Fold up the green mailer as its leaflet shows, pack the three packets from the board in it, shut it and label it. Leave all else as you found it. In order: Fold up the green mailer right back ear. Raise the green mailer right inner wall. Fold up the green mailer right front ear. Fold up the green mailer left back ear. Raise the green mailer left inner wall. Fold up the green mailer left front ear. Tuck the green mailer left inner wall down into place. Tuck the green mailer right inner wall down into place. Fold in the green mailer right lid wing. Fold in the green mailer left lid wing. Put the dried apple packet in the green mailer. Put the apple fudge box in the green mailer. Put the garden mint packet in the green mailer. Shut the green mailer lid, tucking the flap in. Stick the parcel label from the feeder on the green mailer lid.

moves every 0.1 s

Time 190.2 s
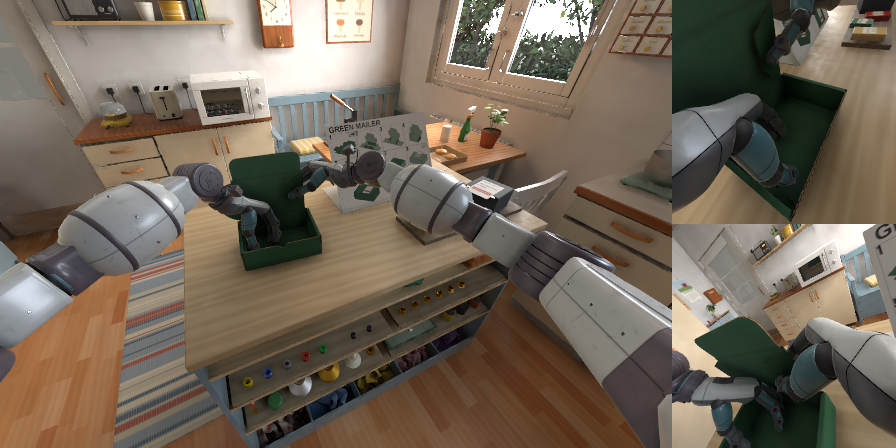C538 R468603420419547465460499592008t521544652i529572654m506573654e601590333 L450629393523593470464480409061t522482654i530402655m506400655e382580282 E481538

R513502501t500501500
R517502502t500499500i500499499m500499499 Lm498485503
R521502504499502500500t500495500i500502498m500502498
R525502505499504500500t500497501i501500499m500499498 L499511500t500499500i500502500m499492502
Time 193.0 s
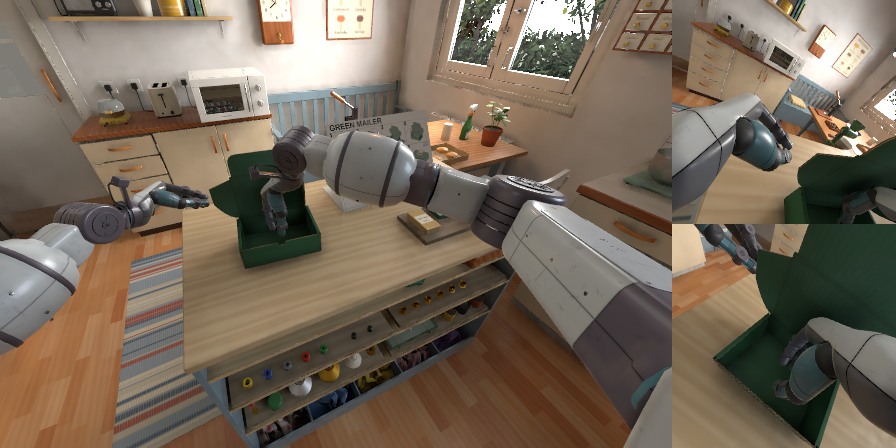C538 R460619395503597474445523581029t522537652i530586655m506587654e581568344 L406603406574547548555500416000t521451653i530434655m506434655e361593244 E481538

Rt499494500 Lt502487495i499509496m500505497
Rt499493501 Lt503473489i499518492m501509495
Lt503473489i499518492m501509496
L499505502t503482493i500513495m500505498
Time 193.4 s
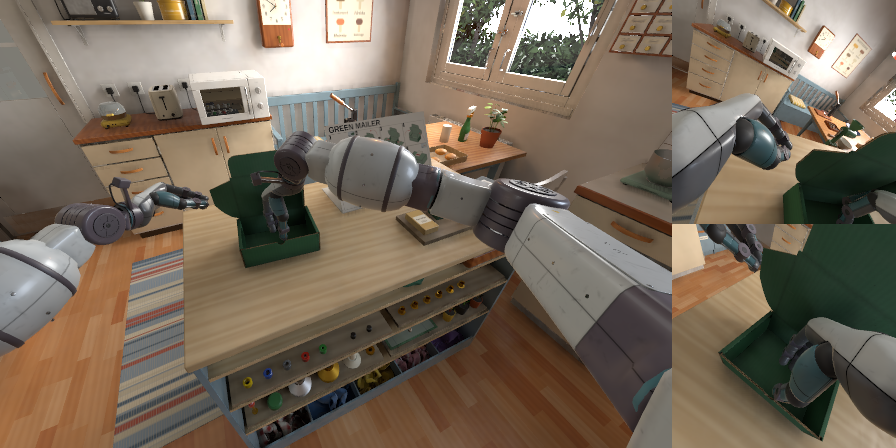C538 R460620395501597477445520581037t521529653i530587655m506587654e582569345 L406604407574547548555500416000t521446652i529435654m507438653e361593245 E481538

Lt502491496i500508497m499501500
Lt501498499i501503499m499499501
R500499499 Lt500502500i500501500m500498501
R500503501t500503500i500498500m500498500
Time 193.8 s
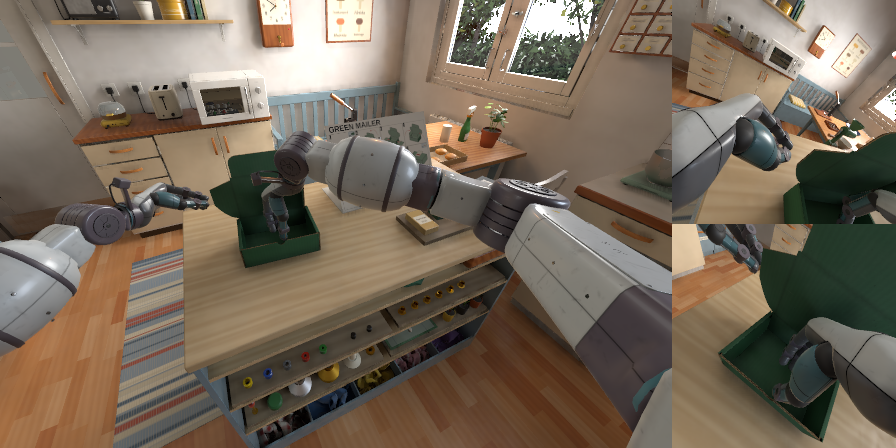C538 R460620396501597477445520581037t521529653i530587655m506587654e582570345 L406604407574547548555500416000t521449652i531435655m506437654e361593246 E481538

R499512506501499501500t501502500i500499500m500501500 Lt500500499
R499520508501498501500t501509498i500495499m500498499
R500522506500498500500t500502500i500498500m500499500
R500520502499499500500t500502500m500500501
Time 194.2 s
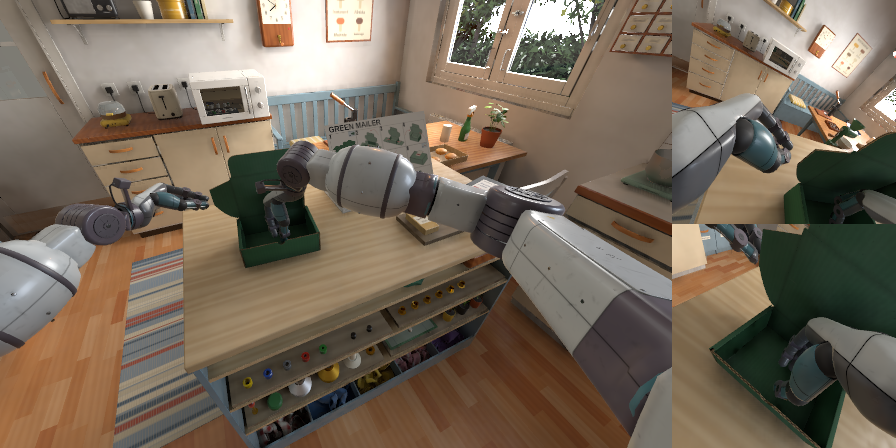C538 R459627398501597477443519580029t522535653i530583654m506586654e581572344 L406604407574547548555500416000t520450652i531435655m506437654e361593245 E481538

R500516500499500500500t501508498i500495499m500498500
R500513500499500500500t500499500i501500500m500499500 Lt501498500
R499511500499500499500t500496501m500498500
R499510500498500499500i500503501 Lt501497500
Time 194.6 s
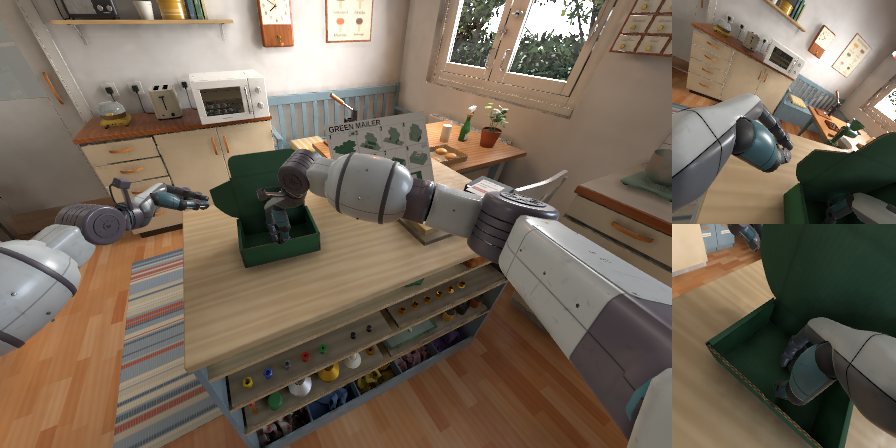C538 R459631398501597476443521580028t522535653i530582654m506584654e580575344 L406604407574547548555500416000t521450652i531435655m506437654e361593246 E481538

R500507501495500498500m500499501 Li499502499
R500506502493500498500
R500505502491500497500
R500505501492500497500
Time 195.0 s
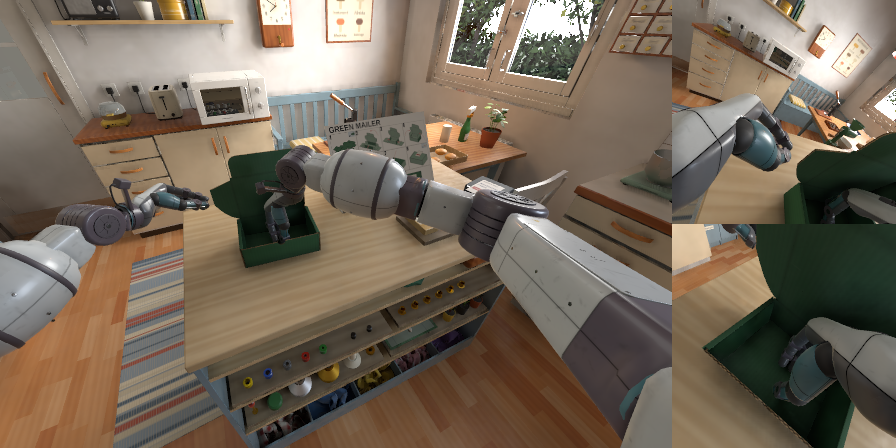C538 R459631399504594467444529577029t522532653i530583654m506581653e576575345 L406604407574547548555500416000t521449652i530435655m506436654e361593246 E481538

Rm499503502
R501505499497501499500
Rm499504503
Rm500505503
hold
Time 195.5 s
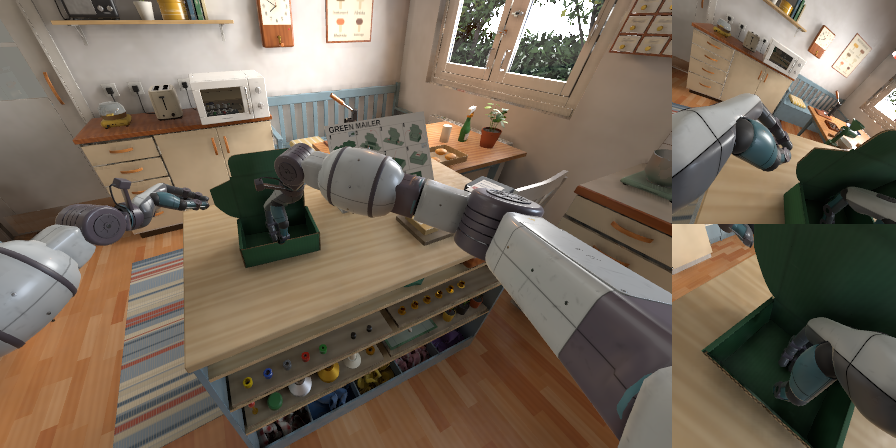C538 R459631399505594465445531577029t522532653i530583655m506581654e574574346 L406604407574547548555500416000t521449652i530435655m506436654e361593246 E481538

hold
R501508499m500506503 L501498508500499500500
R501509499e500500500 L503495513500497501500
R501511499m500507503 L508495513
R502512499 L511499508
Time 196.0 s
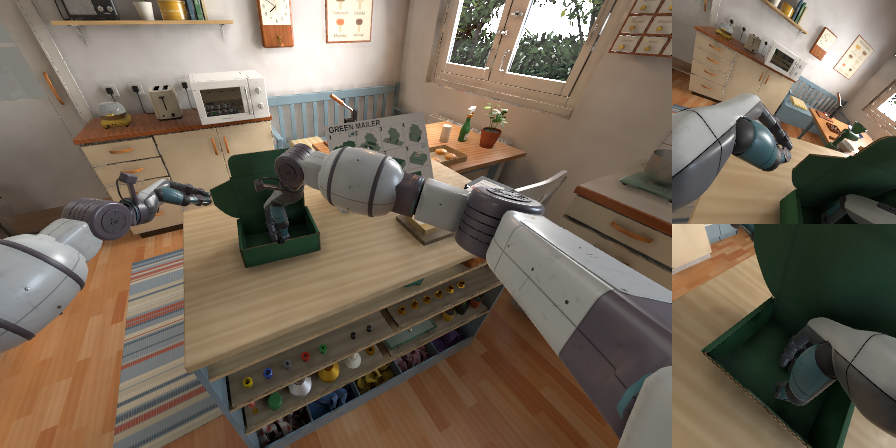C538 R459631399505594466445531577029t522532653i530583655m506581653e574574346 L407602410573547550557500418000t521449652i530435655m506436654e362593249 E481538

Rm499509504 L512502505
L512502503
Rm499510505 L513502498
Rm499511505 L513501491
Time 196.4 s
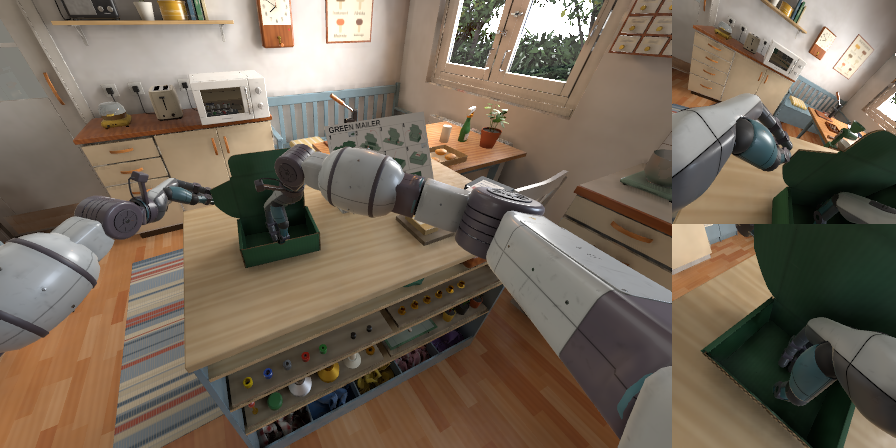C538 R459631399505594466445531577028t522532653i530582654m506580653e574574346 L412602411572547550557500418000t521449652i530435655m506436654e364595251 E481538

Ri500502501m499512505 L511501487
L508501488500502499500t501499500i500502500
Ri500503501m500513505 L506502493500503499500t501501500i501500500m500499500
Rm500513505 L504502498500503500500t501503500i500498500m500497500
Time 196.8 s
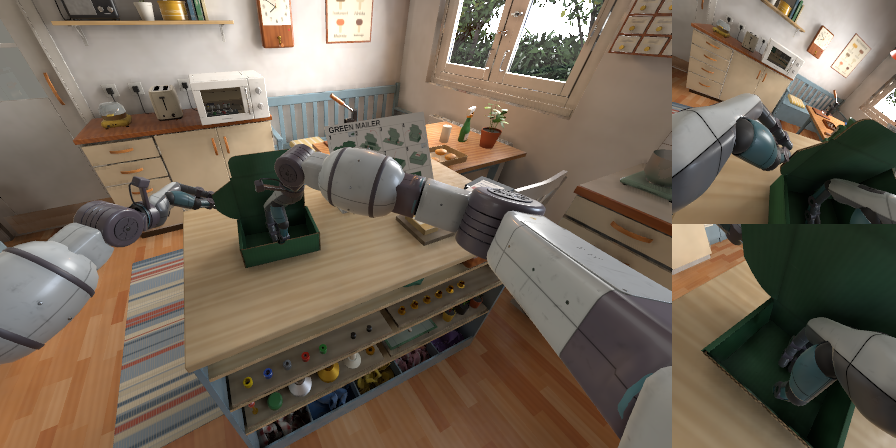C538 R459631399504594466445530578029t522532653i530582655m506581654e574574346 L416602406573547549555500417000t520449652i530434655m506436654e363597247 E481538

Ri501503500m500514505 L503502500500504500500t501508500i500492500m500493500
L503502500500504500500t501505501i500497500m500497500e495491501
Rm499515505 L503502501499504500500t501508502i500496500m500495501e496492502
L504502501499504500500t501507502i500498500e498495502
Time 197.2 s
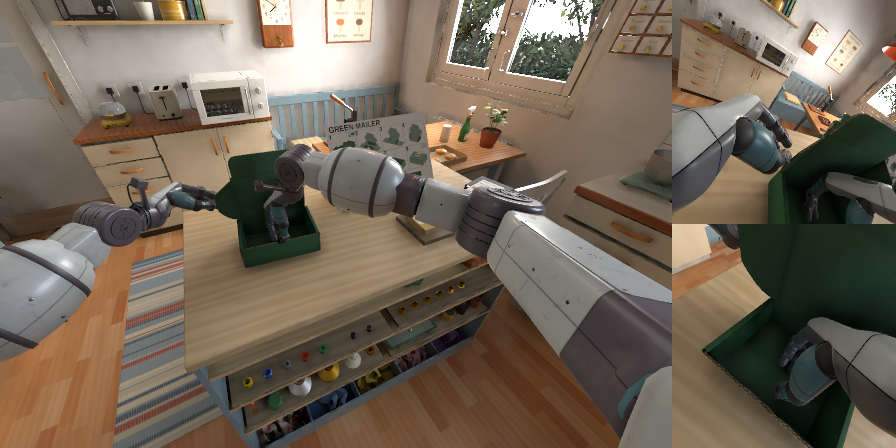C538 R459631399505594467445530578029t522532653i530583654m506581654e574574346 L417603405575547546552500414002t521452652i530429655m506431654e362594247 E481538

Rm499516506 L505501501500504500500t501512502i500494500m500493500e500497502
L506501501500504500500t501508502i500499500m500499500
Ri500502501m499517506 L508502502500505500500t501510501i500497500m500497500
L510502504500507500500i499500500m500499500
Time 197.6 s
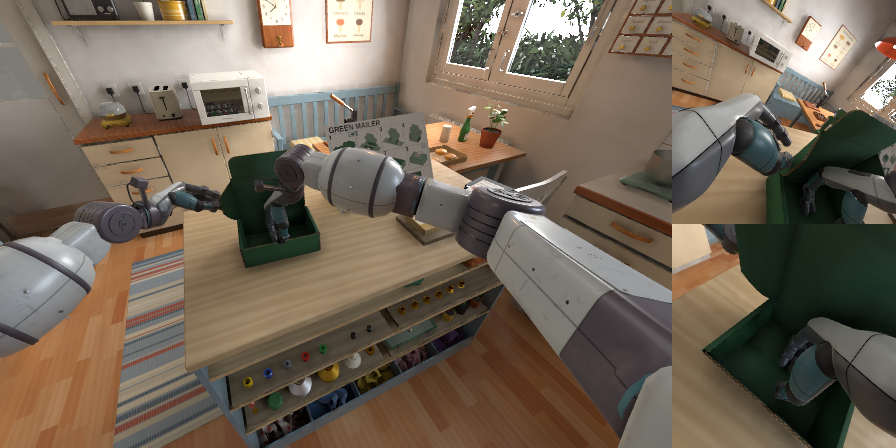C538 R459631399505594466445530578030t522532653i530584654m506581654e574574346 L420603405578547540546500411012t521458653i530426655m506426655e362593249 E481538

L512502506499508500500t501511501i500496500m500495500
Rm500518506 L514501507499508500500t501508501i500499500m500498500
L515500508500508500500t501510501i500496500m500496500
Ri499501500 L515500509500509500500t501511500i500494500m500494500
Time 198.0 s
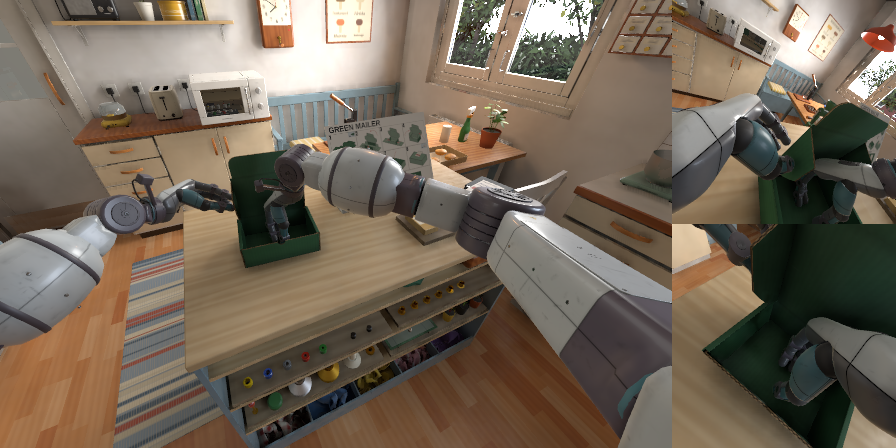C538 R459631399505594466445530578030t522532653i530584655m506581654e574574346 L424603406582547532537500407021t521464653i530423655m506423655e365593254 E481538

Rm500519506 L514501509500508500500t502513500i500491500m500492500
R501513500 L515502509500507500500t502504500i500499500m500499500e510500515
Rm499520506 L514503509500504500500t502503500i500498500m500498500e508499512
L512502509t501497500i500502500m500502500
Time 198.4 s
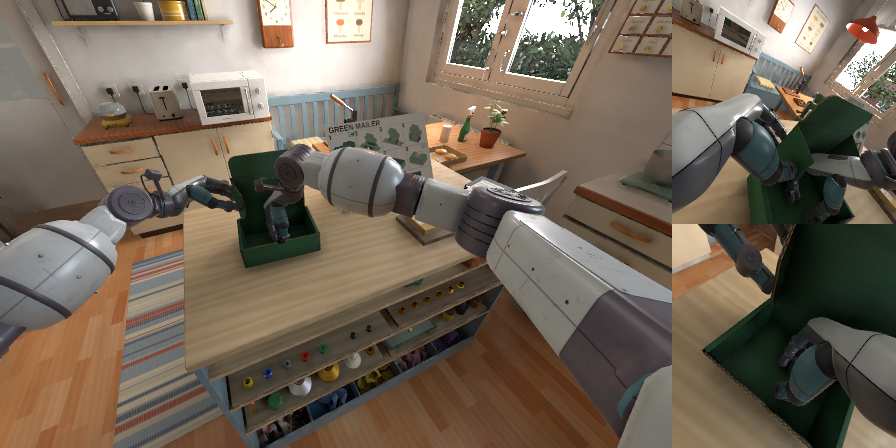C538 R459631399505594466445531578030t522532653i529584655m506581654e574574346 L431602409585547523526500403037t521475653i530417655m506417655e369593260 E481538

Rm499521506 L510502508t500496500
L509502508499500500500t500492499i500505499m500503499
Ri501500500 L509502509t501492499i500505499
Rm499522506 L507502509i500504499
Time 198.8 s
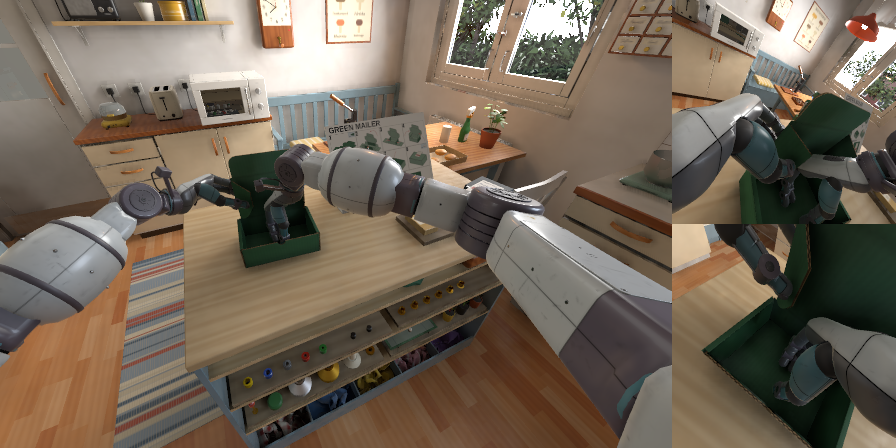C538 R459631399505594466445531578030t522532653i529584655m506582654e574574346 L435602411585547522525500403028t521468653i530421654m506419654e371593263 E481538

L506503509t501496500m500501500
Rm499523506 L504502509i500502500m500501500
L504503509t501497500m500502500
Rm499523506 L502502508t501496500i500503500m500502500
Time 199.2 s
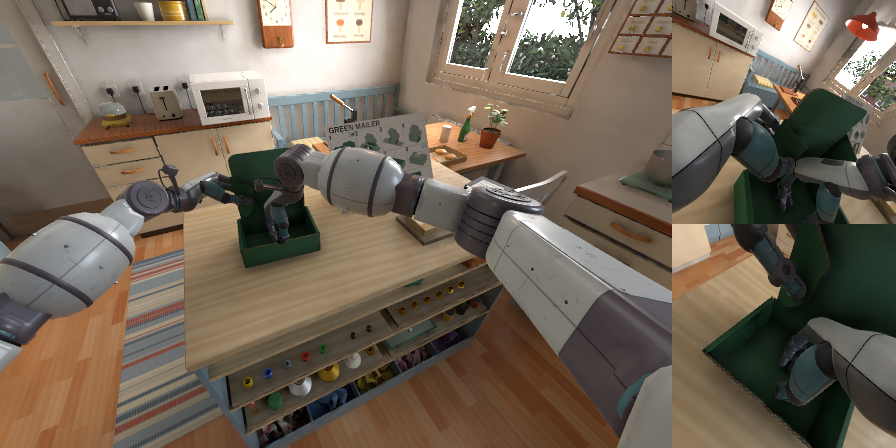C538 R459631399505594466445531577030t522532653i530584655m506582654e574574346 L437602414585547522525500403023t521465653i530424654m506421654e373593265 E481538

Rm499524506 L501503506t501495499i500504499m500503500
Lt501494499i500504499m500503500
Lt501493498i500504499m500503499
Rm499525506 Lt500493498i500504499m500503499
